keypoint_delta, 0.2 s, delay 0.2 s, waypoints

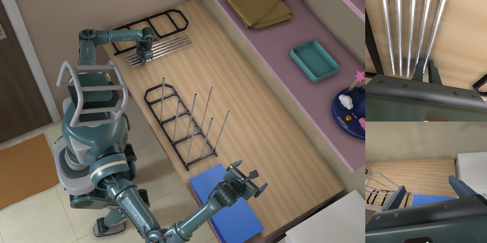R 356 1282 516, 58 57 58, 71 0 -71, 110. L -83 1714 1337, -14 99 -8, 49 0 -87, 13. Base. Camera 1728, 7 87 49, 100 -8 0

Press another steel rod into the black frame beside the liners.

R501500500 L500502499493500512506500489 B500500500
